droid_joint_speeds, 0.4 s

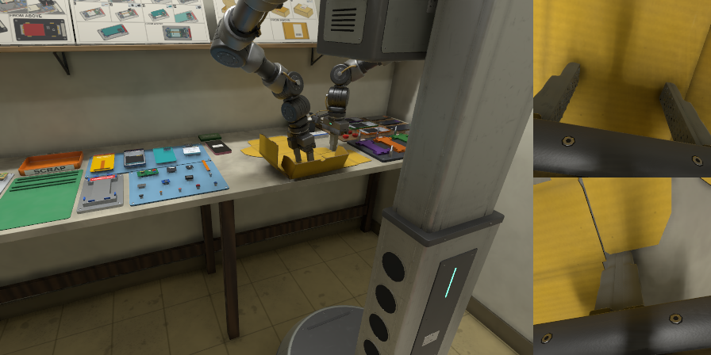R joints 62 16 -102 62 -60 -14 41, 527 -186 12, 0 0 -100, 100 5 0, 0. L joints 65 6 -117 80 -43 -16 72, 428 3 17, 1 -24 -97, -100 -4 0, 80. Torso joints 887. Base. Camera -470 547 463, 82 -36 -44, -40 -92 1

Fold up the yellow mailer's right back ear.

[0.04, 0.02, 0.03, 0.10, -0.07, -0.03, 0.07, 1.00, 0.00, 0.00, 0.00, 0.01, 0.00, 0.00, 0.00, 0.27, 0.000, 0.000, 0.000, -0.002]
